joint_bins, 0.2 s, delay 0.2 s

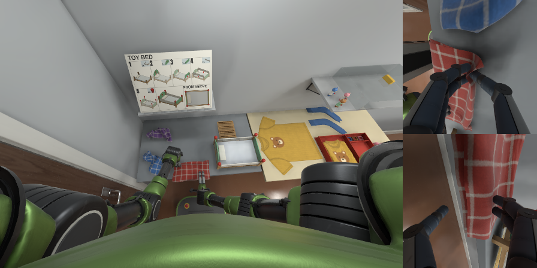R joints -67 -2 42 -24 -37 85, 312 -18 -27, 82 0 -57, 57 0 82, 81, tips 0 -49 145, 12 49 147, -12 48 146. L joints -13 1 64 -8 -42 -162, 410 144 28, -29 0 -96, 96 1 -29, 0, tips 0 8 146, 12 -7 148, -12 -5 148. Torso joints 836. Base. Camera 97 -3 1063, 47 -3 -88, -6 -100 0

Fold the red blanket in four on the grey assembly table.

125 128 128 128 127 131 132 128 128 128 128 128 128 128 127 129 128 128 128 128 128 128 1 128 128 128 128 128 128 128 128 128 128 128 128 128
